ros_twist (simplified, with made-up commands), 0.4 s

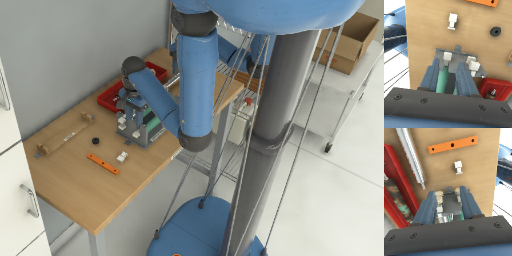R 357 -196 973, 0 1 -100, -100 0 0, 45. L 329 138 968, 0 -1 -100, 100 0 0, 34. Base. Camera -388 1014 1992, 35 -64 -68, -83 -55 9

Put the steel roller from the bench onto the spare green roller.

right_twist: {linear: {x: 0.096, y: -0.204, z: -0.032}, angular: {x: 0.00, y: 0.00, z: 0.00}}
right_gripper: {position: 0.045}
left_twist: {linear: {x: -0.001, y: 0.097, z: -0.060}, angular: {x: -0.22, y: 0.00, z: 0.00}}
left_gripper: {position: 0.034}
cmd_vel: {linear: {x: 0.000, y: 0.000}, angular: {z: 0.000}}
